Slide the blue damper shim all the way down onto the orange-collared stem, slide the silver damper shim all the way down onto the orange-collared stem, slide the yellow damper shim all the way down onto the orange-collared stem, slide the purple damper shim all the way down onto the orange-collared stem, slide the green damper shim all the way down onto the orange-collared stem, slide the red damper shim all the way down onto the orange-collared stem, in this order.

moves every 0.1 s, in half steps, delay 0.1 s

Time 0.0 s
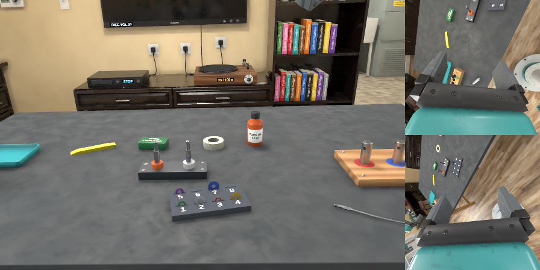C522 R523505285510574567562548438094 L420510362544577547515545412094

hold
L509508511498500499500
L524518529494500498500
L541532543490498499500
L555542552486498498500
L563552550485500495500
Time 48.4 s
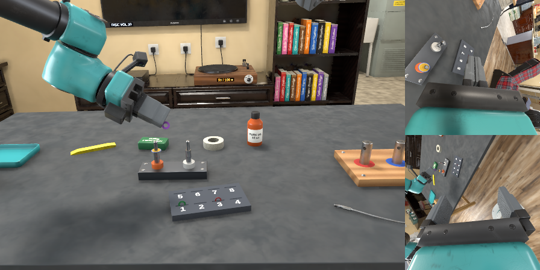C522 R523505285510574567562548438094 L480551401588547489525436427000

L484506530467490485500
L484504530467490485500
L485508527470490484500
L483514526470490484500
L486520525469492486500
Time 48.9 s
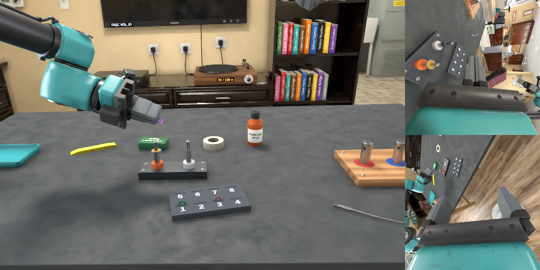C522 R523505285510574567562548438094 L475554409595528486519413455000

L486520525469492486500
L489524522468490483500
L487526519468490483500
L491526516469490486500
L492526512471490486500
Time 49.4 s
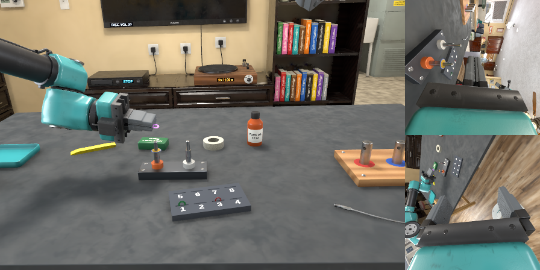C522 R523505285510574567562548438094 L472559415599512488509402481000

L496528507473492487500
L496530505478494489500
L497522501489496494500
L500516500
L500510500
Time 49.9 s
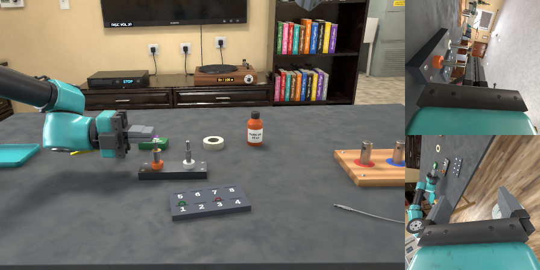C522 R523505285510574567562548438094 L471566416600501493501400500000

L500510500
L500506500
hold
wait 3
L500502500
L500504500
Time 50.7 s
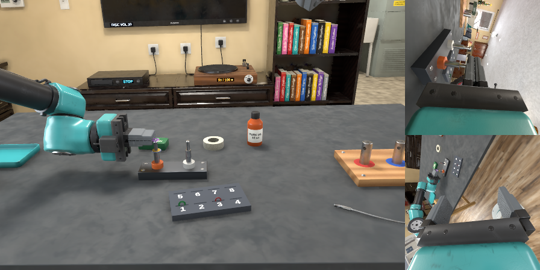C522 R523505285510574567562548438094 L471568416600501493501400499000

L500506500
hold
L500504500
L500504500
L500506500
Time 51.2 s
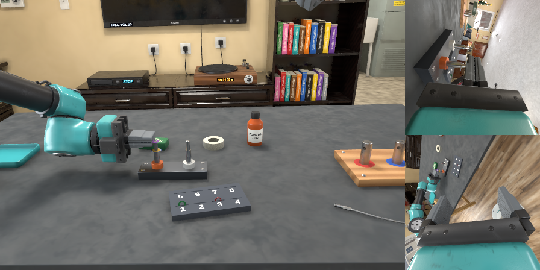C522 R523505285510574567562548438094 L471569416600501493501400499000

L500506500
L500510500
hold
L500502500
hold
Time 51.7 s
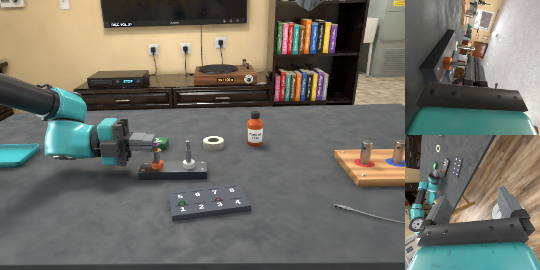C522 R523505285510574567562548438094 L471570416600501493501400499000

hold
L500500500500500500510
L500500500500500500507
hold
hold
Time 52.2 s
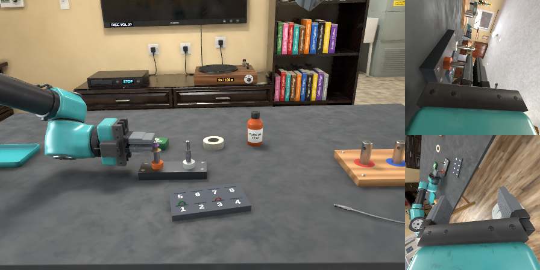C522 R523505285510574567562548438094 L471570416600501493501400499004

L498500499
L494500500
L493496502
L496492501
L498490499
L498490499
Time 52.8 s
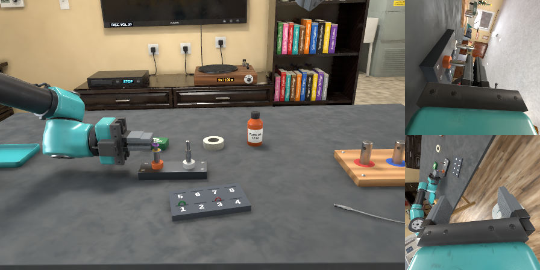C522 R523505285510574567562548438094 L470570416600501493501400499004

L500488500500500500508
L502488501
L502488501
L502490501
L504494499
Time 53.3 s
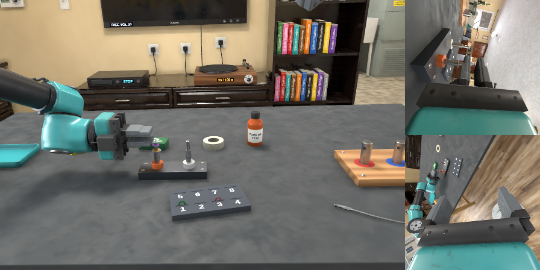C522 R523505285510574567562548438094 L470566416600501493501400499012

L509498499
L506504500
L504506501
L500510500
L501510498
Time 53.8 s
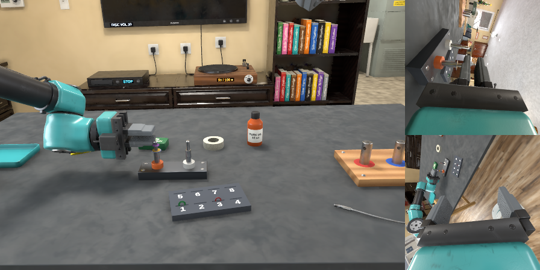C522 R523505285510574567562548438094 L471567416600501493501400499012

L500512500
L500510500
L500510500
L500506500
L500506500
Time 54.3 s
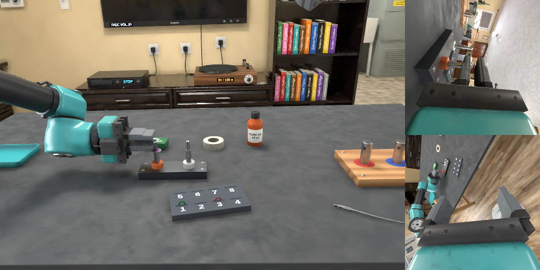C522 R523505285510574567562548438094 L471569416600501493501400499012

L500504500
L500504500
hold
hold
L498498499
L496490501
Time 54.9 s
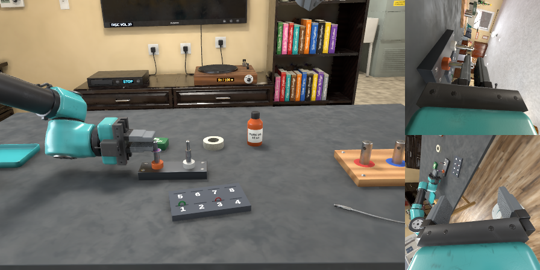C522 R523505285510574567562548438094 L471570416600501493501400499011

L485478501504502501500
L477468501511504506500
L484462499520506511500
L498458493527508513518
L507462485531510514500
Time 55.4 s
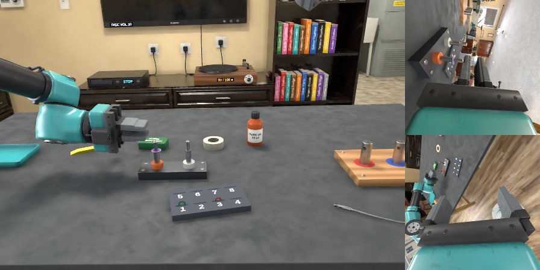C522 R523505286510574567562548438094 L468563416599507490506401489013

L511466480531510514500
L512470477533510515500
L512474470533510515500
L513478466531508514500
L516482465530508516500
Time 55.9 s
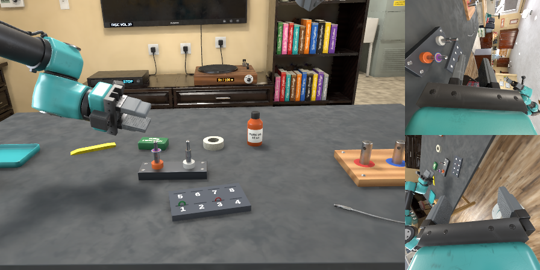C522 R523505285510574567562548438094 L471553408596526486518412456030

L517488461530510516500
L518492458531510514500
L518496458531510514500
L518498458530510516500
L519500456532510517500
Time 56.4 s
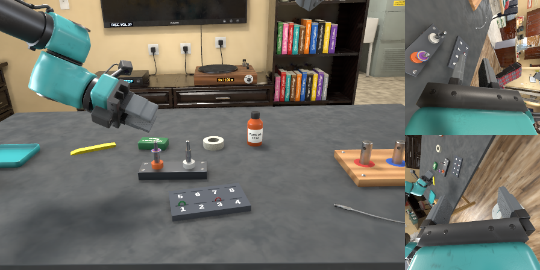C522 R523505286510574567562548438094 L475552398590542487523430433030

L518506458533510515500
L518516458531508514500
L518526459530508516500
L517534461530510516500
L516542463531510514500
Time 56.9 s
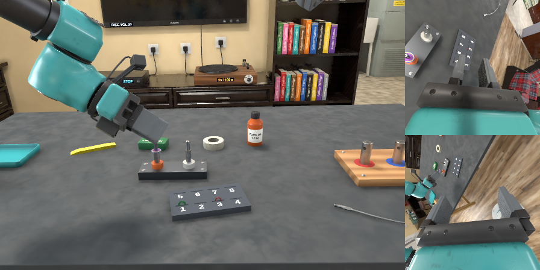C522 R523505285510574567562548438094 L481557386581558496524460412030

L513548466531510514500
L513548468531510514500
L511550474532508517500
L509552480530508516500
L506554487525508513500
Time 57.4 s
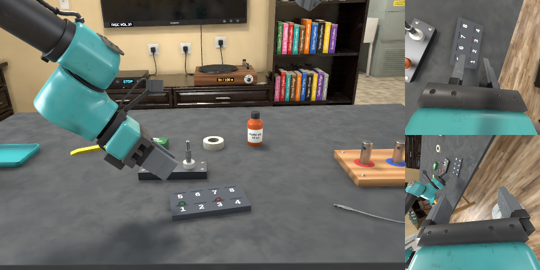C522 R523505285510574567562548438094 L484569379573568507520488403030

L502552494518504508500
L501534496509502505500
hold
L500500500
L500500500500500500500
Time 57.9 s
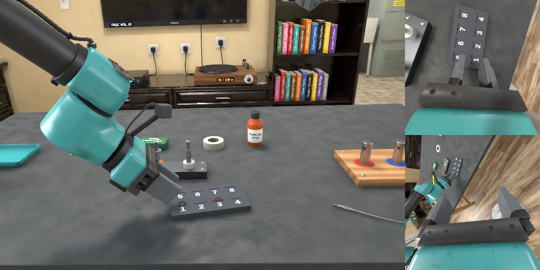C522 R523505285510574567562548438094 L485577377570571512517500402030

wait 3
L510508501500500500484
L518518504
L520522504
L516516503
L512510502
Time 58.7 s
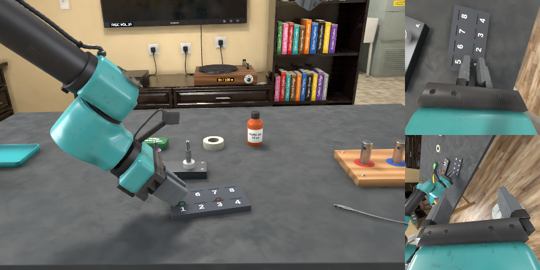C522 R523505285510574567562548438094 L488581378570571512517500402014

L508506503
L504504501
hold
hold
L500500500
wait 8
L502500501
hold
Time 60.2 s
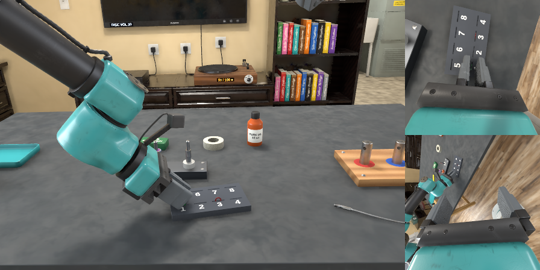C522 R523505285510574567562548438094 L489582378570571512517500402014

hold
hold
hold
L500500500500500500486
hold
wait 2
